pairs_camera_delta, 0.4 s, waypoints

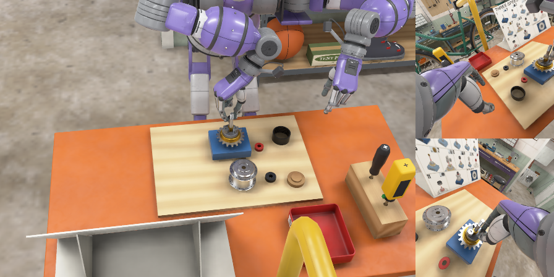R 61 -61 1386, 2 75 66, -94 24 -25, 2, tips 15 35 124, 16 59 125, 7 45 65, -10 42 57. L 322 -102 1382, -28 62 73, 7 -75 66, 34, tips 15 -13 124, 15 -80 125, 6 -44 74, -10 -40 65. Camera 1119, 2 -66 -75

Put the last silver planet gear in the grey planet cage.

R: position x=+0 y=+4 z=+1 rotation rx=-0.1 ry=+0.0 rz=-0.1 grip=-2 thumb thumb_x=+1 thumb_y=+7 thumb_z=-3 index index_x=+1 index_y=-7 index_z=-3 ring ring_x=+0 ring_y=-1 ring_z=+1 | L: position x=+0 y=+0 z=+0 grip=+1 thumb thumb_x=+0 thumb_y=+0 thumb_z=+0 index index_x=+0 index_y=+0 index_z=+0 middle middle_x=+0 middle_y=+1 middle_z=-1 ring ring_x=+0 ring_y=+0 ring_z=-1
